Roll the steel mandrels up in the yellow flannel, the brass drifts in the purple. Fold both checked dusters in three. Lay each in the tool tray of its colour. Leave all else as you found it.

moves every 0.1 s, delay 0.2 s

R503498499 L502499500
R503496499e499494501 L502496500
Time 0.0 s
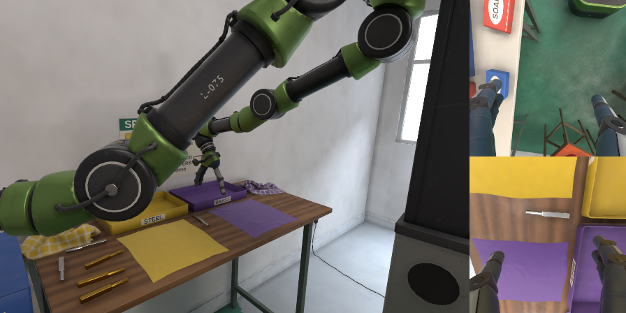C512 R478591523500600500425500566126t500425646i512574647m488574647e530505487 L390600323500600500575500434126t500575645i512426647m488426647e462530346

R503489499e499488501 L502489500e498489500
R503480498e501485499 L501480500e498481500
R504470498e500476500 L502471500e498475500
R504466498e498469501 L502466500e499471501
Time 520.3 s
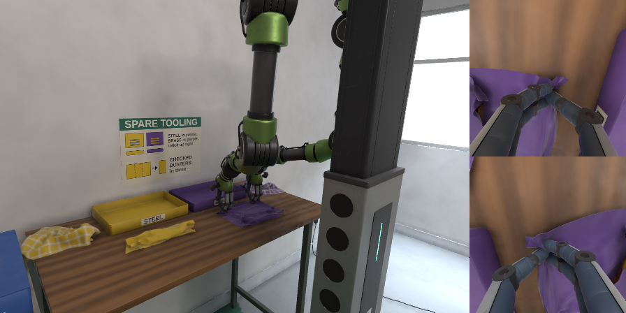C512 R526619568500600500567500425000t500492645i512503647m488503647e605535508 L492619537500600500433500574000t500506645i512498647m488496647e518535443

R499492500 L500492501t500475485
hold
hold
hold
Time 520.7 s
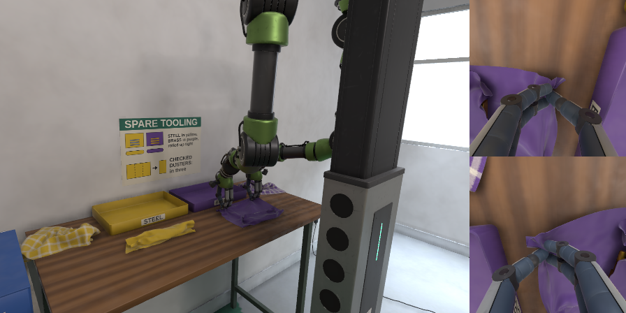C512 R526616568500600500567500425000t500492645i512503647m488503647e606535508 L492616537501600500433500574000t500506645i512498647m488496647e518535443

hold
R501499499
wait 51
R502495497 L503495497
R505491494500500499500 L505490495
R509484490499500499500 L509484491499500499500
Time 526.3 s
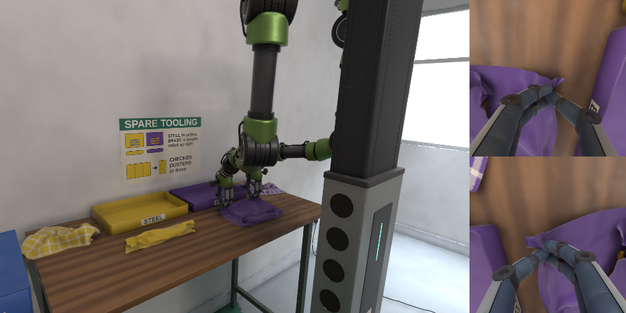C512 R526616568500600500567500425000t500492645i512503647m488503647e606535508 L492616537501600500433500574000t500506645i512498647m488496647e518535443

R512480487498500498500 L513480488498500499500
R514477485 L515478485498500498500
R515478483498500498500 L516478484498500498500
R516478482 L517478483498500498500
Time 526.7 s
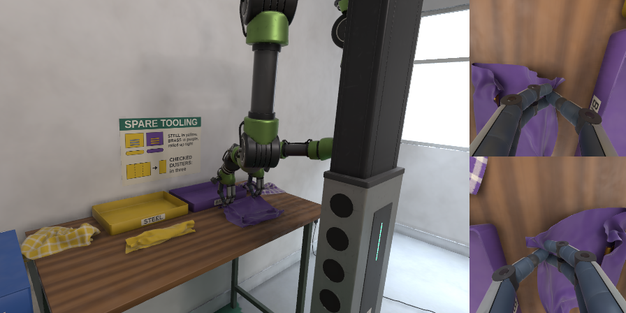C512 R529610564502600498567498425000t500492645i512503647m488503647e610535505 L496610534501600499433502574000t500506645i512498647m488496647e519535438

R517478481498500498500 L518478482
R518478481 L518478481498500498500
R519479480498500498500 L519480480
R519483479 L519483479
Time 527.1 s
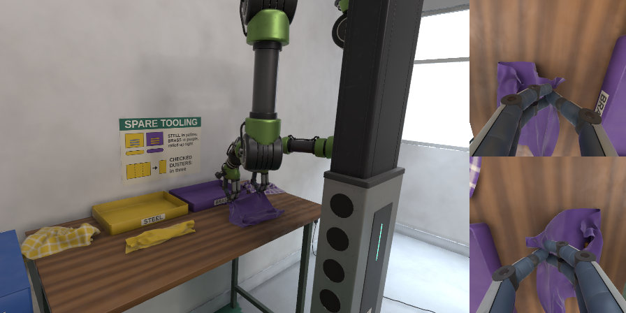C512 R535603558503600496567495425000t500492645i512503647m488503647e616534501 L502603528503600497433505574000t500506645i512498647m488496647e520535432

R519487479 L519487478498500499500
R521492478498500499500 L520492477
R521496477498500498500 L521495477498500498500
R522498476498500498500 L522498476
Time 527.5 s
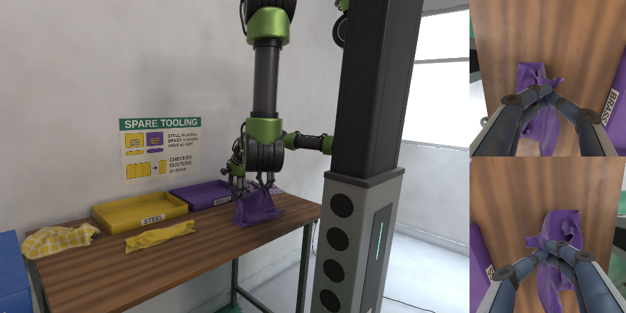C512 R541599551504600495566493426000t500492645i512503647m488503647e623532498 L508599521504600495433506574000t500506645i512498647m488496647e520535426

R522499475 L522499476498500498500
R523500476498500498500 L522500475
R522500476 L522500476498500498500
R521502477498500498500 L521502477
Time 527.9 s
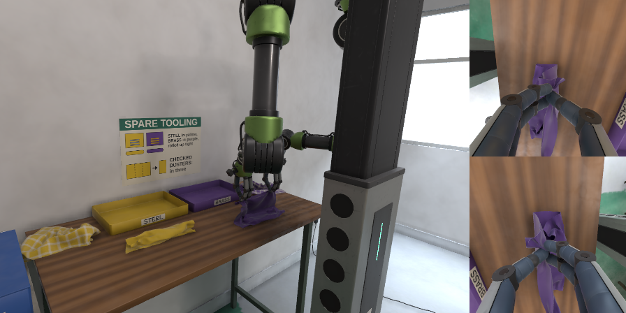C512 R547598544506600494566491426000t500492645i512503647m488503647e631529495 L513598514506600493433509574000t500506645i512498647m488496647e518534419

R520505478498500499500 L520505478498500498500
R520510479498500498500 L520510479498500498500
R519515480498500498500 L519515480498500498500
R519519480498500498500 L518519480498500498500
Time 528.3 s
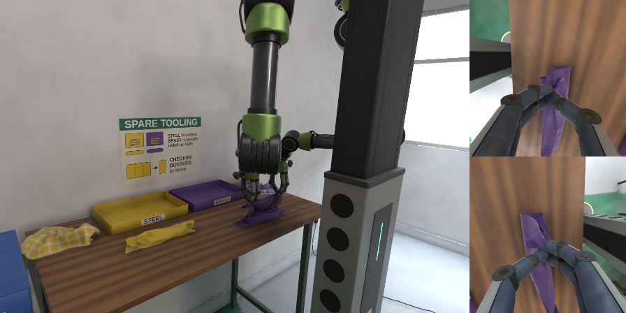C512 R553600537508599492566489426000t500492645i512503647m488503647e638526494 L520600507507599492433511574000t500506645i512498647m488496647e516532414

R518522481 L517522481
R517523482 L517523482
R515523483499500500500 L516523483
R514523484 L515524484
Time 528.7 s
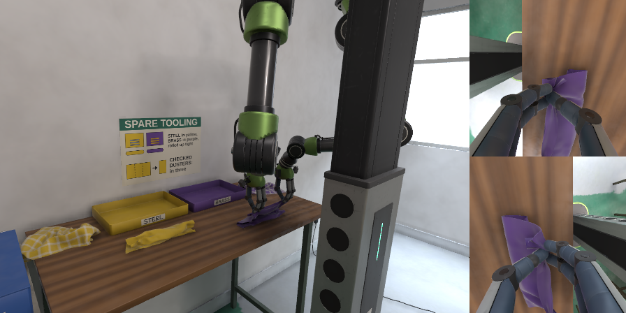C512 R559606531509599490566486426000t500492645i512503647m488503647e643524496 L526606501509599490434513574000t500506645i512498647m488496647e513532411

R514524485 L513524485
R512523487 L511523487
R510521489 L510521489
R507517492 L507517492
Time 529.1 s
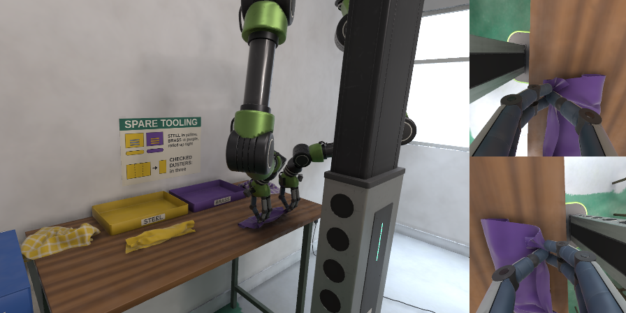C512 R563614526510599489566486426000t500492645i512503647m488503647e647523499 L530614496509599490434513574000t500506645i512498647m488496647e510531411

R505513494 L505513494
L503508497
hold
hold
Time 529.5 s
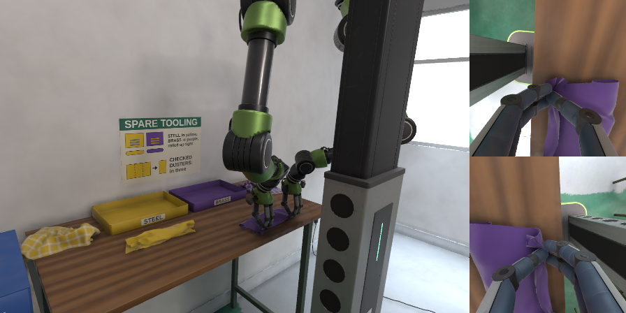C512 R565619524509599489566486426000t500492645i512503647m488503647e647523501 L532619494509599490434513574000t500506645i512498647m488496647e509531411

hold
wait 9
R502501499501500501500 L500501499501500500500
R503502498502500502500 L500502499502500501500
R504503497503500502500 L499503499502500502500
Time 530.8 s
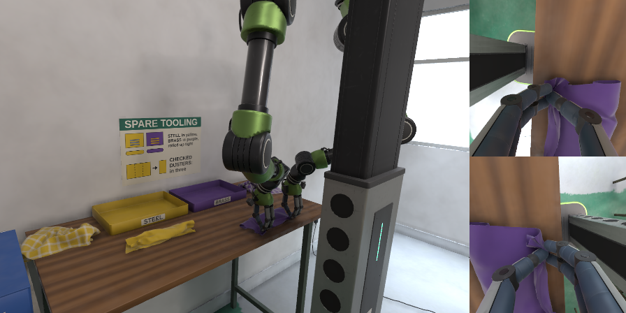C512 R565619524509599490566486426000t500492645i512503647m488503647e647523501 L532619494509599490434513574000t500506645i512498647m488496647e509531411

R504504497503500503500 L499503499503500503500
R504504497503500503500 L499503499503501503500
R504503497503500503500 L500503499503501503500
R502502498 L500503499
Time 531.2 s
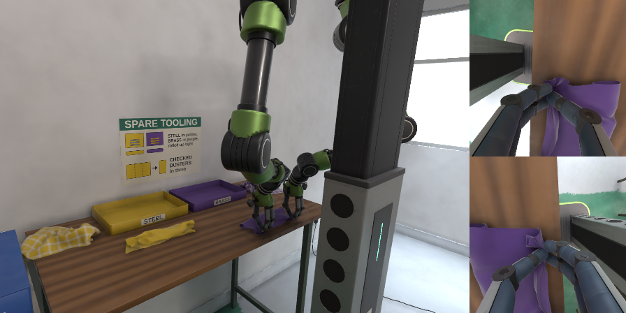C512 R567620523506600493566490426000t500492645i512503647m488503647e650522504 L532620494507600493433510574000t500506645i512498647m488496647e508531411

hold
hold
hold
hold
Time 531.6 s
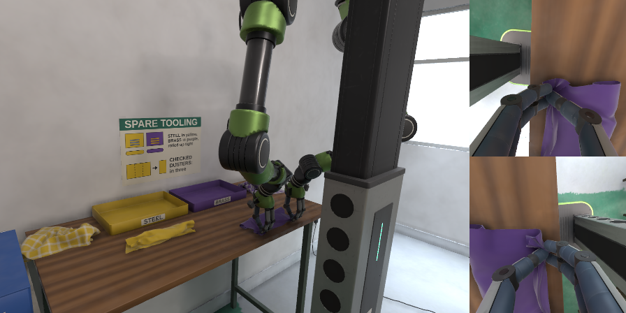C512 R567621523505600495566493426000t500492645i512503647m488503647e651521507 L532621494505600495434507575000t500506645i512498647m488496647e507531411

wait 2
Rt500522487i500483491m500482490 Lt500478487i500517490m500518490
Rt500509494i500496496m500496496 Lt500492494i500504495m500505495
Rt500493499i500511499m500511499 Lt500509499i500488499m500489499
Rt500487501i500513500m500516500 Lt500515500i500487499m500484500
Rt500485502i500518501m500518501 Lt500517502i500483501m500483501
Rt500491501i500511501m500510501 Lt500509501i500489501m500490501
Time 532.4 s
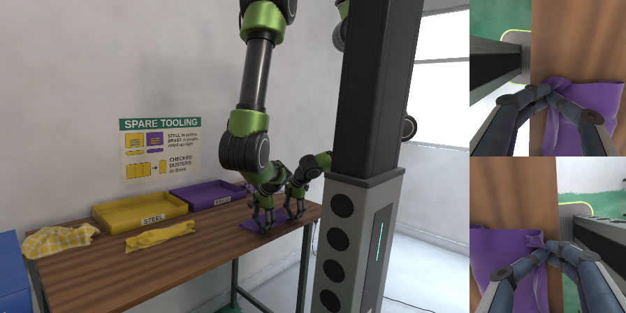C512 R567621523505600494566493426006t500487644i512510645m488511646e651521507 L532621494505600495434507575006t500512644i512490645m488489646e507531411

Rt500497500i500505500 Li500494501m500497501
Ri500501500m500499500
Rm500499500 Lm500501500
hold
hold
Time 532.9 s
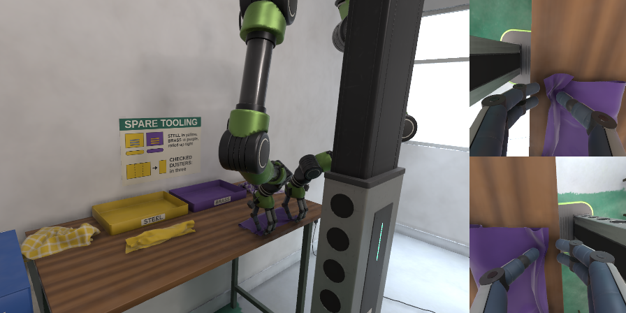C512 R567621523505600494566493426024t500479645i512520646m488520647e651521507 L532621494505600495434507575024t500521645i512480647m488480647e507531411

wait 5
R501494499t500492500i500509500m500509500 L500494499t500504500i500496500m500495500
R502487498501500500500t500491500 L501488498501499500500
R502481498501500501500 L501482497501499501500
R501479500502500501500 L501479498502500502500
R497482505502500502500 L498481503502500502500
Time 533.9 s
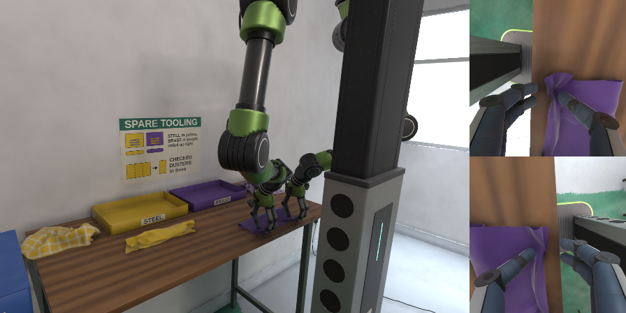C512 R567618522505600495566493426040t500471646i512528646m488527647e652520508 L532618493505600495433507574032t500525645i512476647m488476647e506531410

R491486511503500502500 L493486507502500502500
R485491518503500503500 L486491513502500502500
R480494524503500503500 L481493518503500503500
R477496527 L478496522
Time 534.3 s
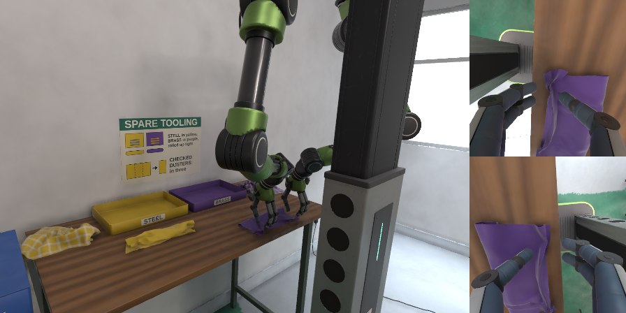C512 R565613525502600498567497425042t500470646i512529646m488529647e653520505 L530613495502600497433504574033t500525645i512476647m488475647e506530409

R477498527 L478498522502500502500
R478501526501500501500 L479501522
R480504525 L480504521
R482507522 L483507518
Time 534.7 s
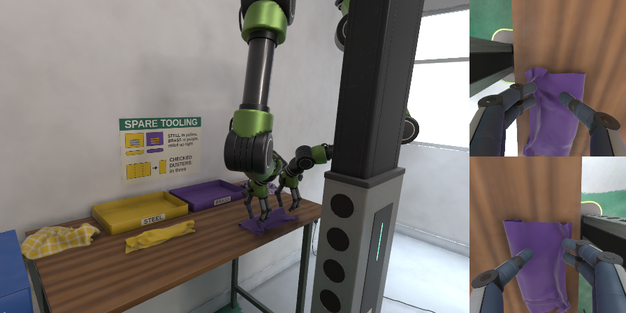C512 R558612534500600499567499425042t500470646i512529646m488529647e646523496 L523612502501600500433501574033t500525645i512476647m488475647e511531410

R485508518 L486509516
R488508514 L489508511
R492506510 L492506508
R495504505
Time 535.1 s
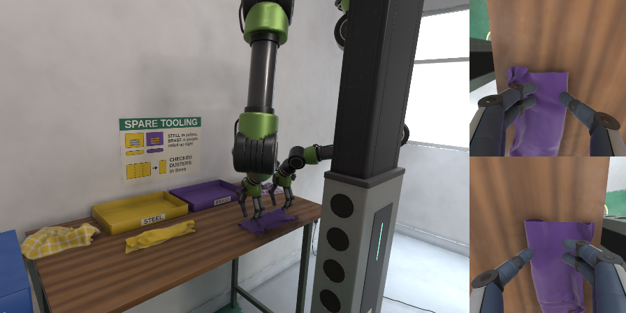C512 R553614540500600499567500425042t500470646i512529646m488529647e638527494 L519615508501600500433501574033t500525645i512476647m488475647e515532414

R498502502 L498502502
hold
hold
hold
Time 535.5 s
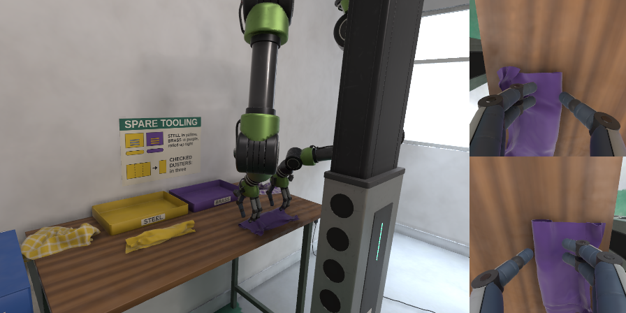C512 R552615542500600500567500425042t500470646i512529646m488529647e636527494 L517616509500600500433500575033t500525645i512476647m488475647e515533415

R500502500t500501500m500499500 L500502500t500502500i500498500m500498500
R500505500t500504499i500497500m500497499 L500505500
R500510500t500501500i500501500m500499500 L499510501i500498500
R500514500i500499500 L499513501
R499515500 L499514502
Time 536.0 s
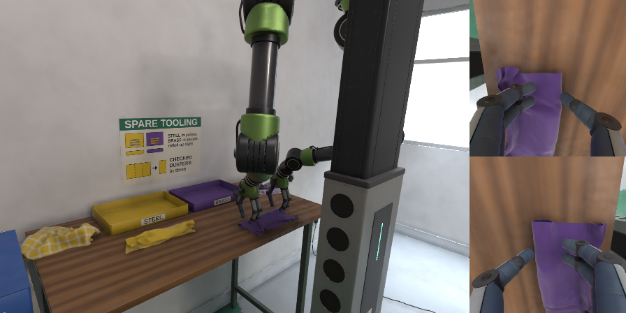C512 R552617542500600500567500425038t500472645i512528646m488527646e635528494 L517617509500600500433500574036t500527645i512474647m488474647e516533416

R500514500 L499513501
R500510500 L500511501
R500507500 L500508500
hold
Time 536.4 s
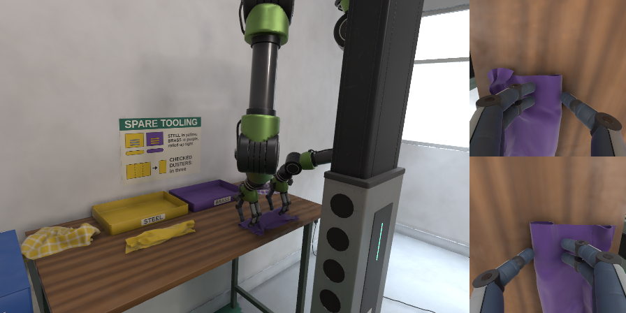C512 R552621542500600500567500425039t500471645i512528646m488528647e634528495 L517621510500600500433500574037t500527645i512474647m488473647e516533418

R500502499
hold
hold
Rm500501500
R500500500
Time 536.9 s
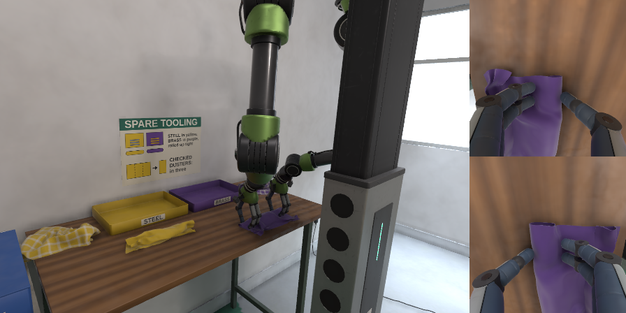C512 R552622542500600500567500425039t500471645i512528646m488528646e633529495 L517622510500600500433500574036t500527645i512474647m488474647e516533418

Rt500505500i500496500m500495500 Lt500495500i500505500m500505500
L500501500
Rt500505500i500496500 Li500505500m500505500
Rt500505500i500496500m500495500 Lt500496500i500505500m500505500
Rt500505500i500496500m500495500 Lt500496500i500505500m500505500
Rt500505500i500496500m500495500 Lt500496500m500505500
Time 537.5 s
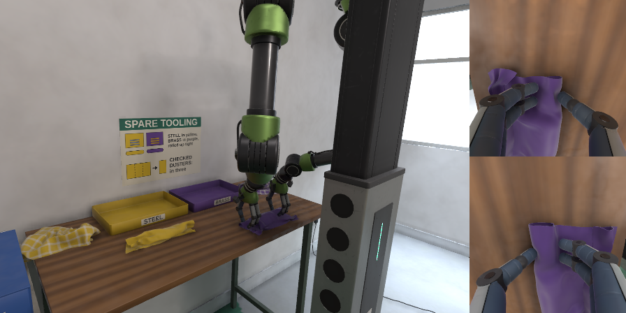C512 R552622542500600500567500425029t500477645i512523646m488522646e633529495 L517622510500600500433500574026t500522645i512479646m488479647e516533418

Rt500505500i500496500m500495500 Lt500495500i500504500m500505500
Rt500505500i500496500m500495500 Lt500495500i500504500m500505500
Rt500505500i500496500m500495500 Lt500495500i500504500m500505500
Rt500505500i500496500m500495500 Lt500495500i500504500m500505500
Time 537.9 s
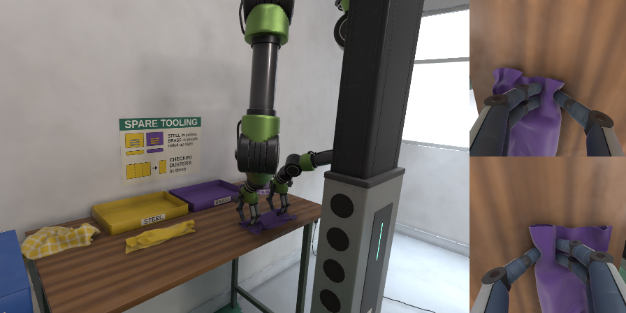C512 R552622542500600500567500425018t500483646i512519646m488517647e633529495 L517622510500600500433500574015t500517645i512484646m488484647e516533418

Rt500505500i500496500m500495500 Lt500495500i500504500m500505500
Rt500506500i500496500m500495500 Lt500495500i500504500m500505500
Rt500506500i500496501m500494500 Lt500495500i500504500m500505500
Rt500506500i500496501m500494500 Lt500495500i500504500m500505500
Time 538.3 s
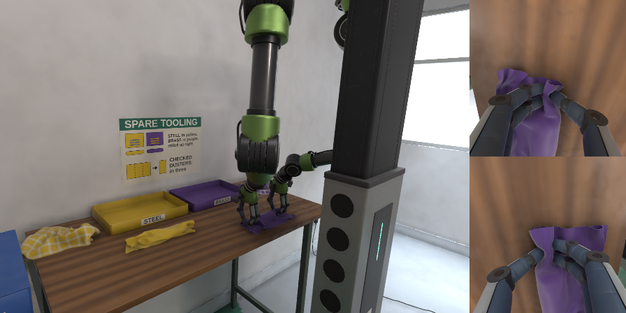C512 R552622542500600500567500425008t500488646i512514646m488512647e633529495 L517622510500600500433500574006t500512646i512488646m488489647e516533418

Rt500506500i500495500m500494500 Lt500494500i500504500m500505500
Rt500507499i500494499m500493499 Lt500494499i500505500m500506499
Rt500507499i500493499m500492499 Lt500493499i500505500m500506499
Rt500503499m500497499 Lt500498499i500506500m500507499
